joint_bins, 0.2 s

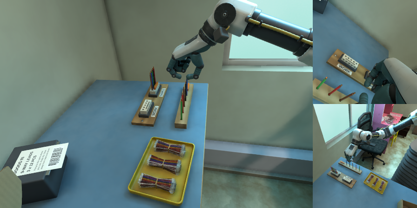R joints 14 41 97 51 -69 -14, 512 -406 118, 7 1 -100, 95 31 7, 5, tips 17 33 106, 18 61 108, 6 44 74, -10 41 66, -21 39 60. Torso joints 404. Camera 259 67 415, 50 -64 -58, -82 -56 -10

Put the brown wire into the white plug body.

130 127 124 131 127 123 13 128 128 128 128 128 128 128 128 128 128 128 128 128 128 128 128
